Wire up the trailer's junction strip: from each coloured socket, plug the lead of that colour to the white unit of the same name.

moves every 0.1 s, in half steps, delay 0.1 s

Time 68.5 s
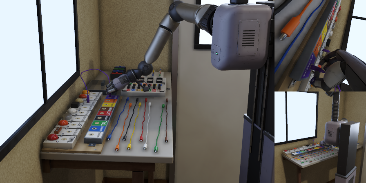C515 R470621673436564543441495420011t514523590i514556592m506537562r492534556e548529682

R551396473513486485500r500500499
R557414481525472470500e478354427
R557448488533460458500e469378418
R552478490537454451500e465410423
R545500492538450450500e464440431
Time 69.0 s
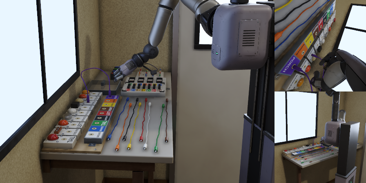C515 R480604667438567541452509413011t514523590i514556592m506537562r492534556e544502672

R542512493539448448500e456458430
R542516495539448448500
R542516495537448447500
R541516493535448446500
R541516491533446446500
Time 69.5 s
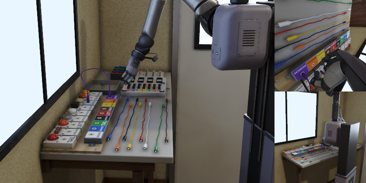C515 R489606666448576540492542410011t514523590i514556592m506537562r492534556e535493657

R544518489529446444500
R546518490528446442500
R545518492526446441500
R545518492524446441500
R542518493522444442500
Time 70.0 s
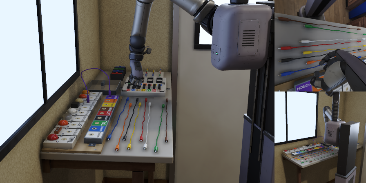C515 R497610665463584541541554426011t514523590i514556592m506537562r492534556e518497629

R545518492520446441500
R544516494519446439500
R544516494519448439500
R542518493517448438500
R542524493516448440500
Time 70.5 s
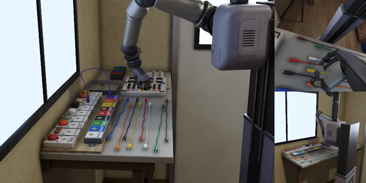C515 R505613664481589542579540453011t514523590i514556592m506537562r492534556e511511608

R543538491516448440500
R541554493517450444500e502600444
R532566494513462460500e501596465
R520570496508476475500
R511552498
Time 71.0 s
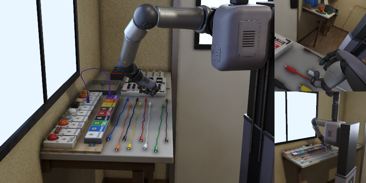C515 R514620664500587549599507487011t514523590i514556592m506537562r492534556e510530596

R505532497
hold
hold
hold
hold
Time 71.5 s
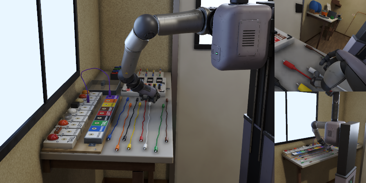C515 R516628663503586551600500494011t514523590i514556592m506537562r492534556e510537595

R502514501
R502528501
R502536501
R501532498
R503524499
R501516498
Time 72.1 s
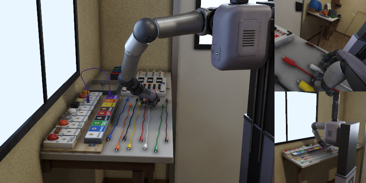C515 R516632664503586551600500494011t514523590i514556592m506537562r492534556e510541597

hold
hold
Rt499500501
hold
hold
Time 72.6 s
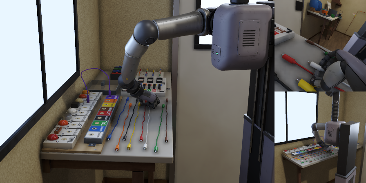C515 R516635663503586552600500494010t515523589i514556592m506537562r492534556e510542597

Rt499504501i501495500
hold
Rt499503501i501495500
Rt499499501i501495500
Ri500495500
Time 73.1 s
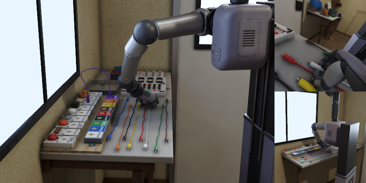C515 R515635663502586552600501494006t516525590i515551592m506537562r492534556e510542597

Ri500495500
Ri500495500
Ri501495500
Rt499501500i500499499
Rt499505499i501496497m500500499r500500499
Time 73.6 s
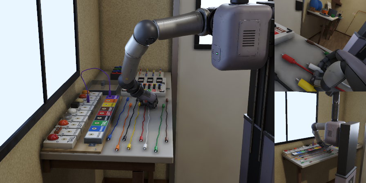C515 R515635663502586552600500494004t516524590i516545592m506537562r492534556e510542597

Rt500510497i502492494m500500497r500500497
Rt500512496i502490494
R506488500m500500497
R506460500i502490494m500500497r500500498
R501424496497502501500t500511495i502489493r500500498
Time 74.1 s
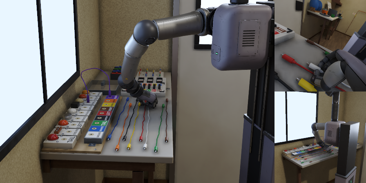C515 R515634663503586551600500494002t516526590i516545592m506537559r492534553e510542597

R494390487494504506500m500500497r500500498
R486378466484512516500
R473386442473522529500m500500497r500500498e518352502
R463410422461530542500
R455438407454536548500
